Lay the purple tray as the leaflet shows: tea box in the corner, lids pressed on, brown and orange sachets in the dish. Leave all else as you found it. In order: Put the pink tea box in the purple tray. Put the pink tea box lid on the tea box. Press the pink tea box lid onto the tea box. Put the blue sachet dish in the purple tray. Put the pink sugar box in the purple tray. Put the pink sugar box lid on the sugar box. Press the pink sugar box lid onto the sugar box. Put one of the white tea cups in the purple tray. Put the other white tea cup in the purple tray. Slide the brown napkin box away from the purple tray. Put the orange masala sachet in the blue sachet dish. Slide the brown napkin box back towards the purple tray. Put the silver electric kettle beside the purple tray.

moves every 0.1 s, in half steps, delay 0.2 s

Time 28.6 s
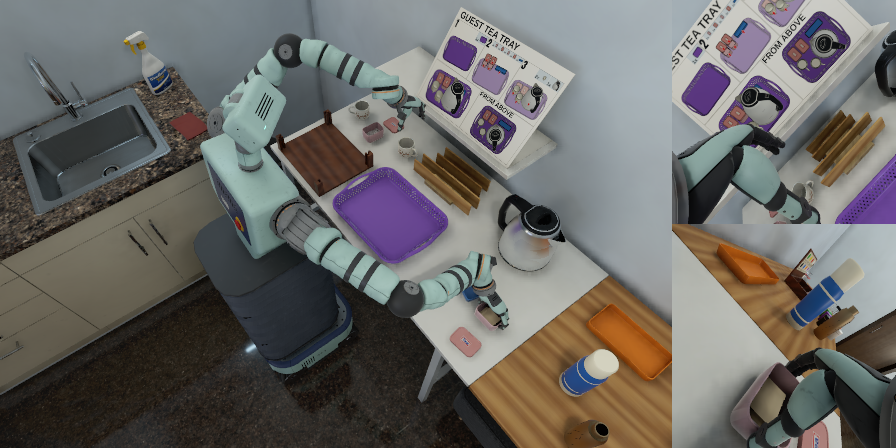C556 R594823377500600500557500418077t513492604i518581605m503582605e521750359 L539746508500600500417500444080t513507604i518414605m503415605e450684520

R476436539500488500500t500517504m500493500
R458446569500474500500
R446454591500466500500
R439458604501464502500
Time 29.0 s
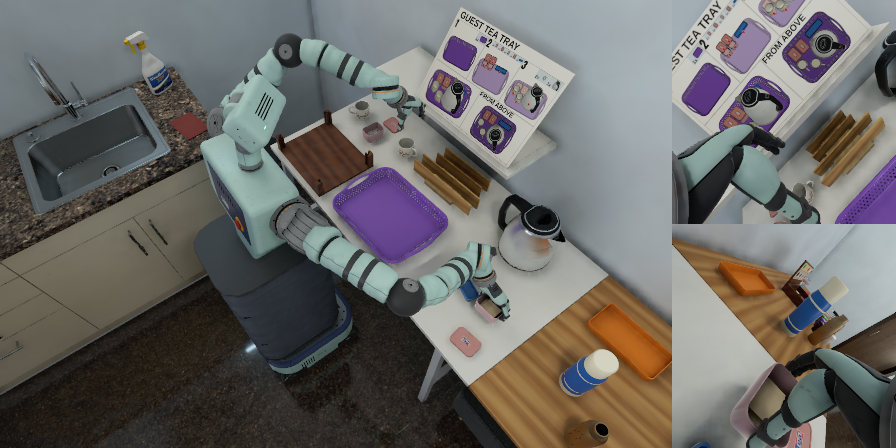C556 R591812381500600500561500420078t513490603i518580605m503581605e520742357 L539746508500600500417500444080t513507604i518414605m503415605e450684520

R438464606501464502500
R437470609500464500500
R435476611500462500500
R435484611501462502500
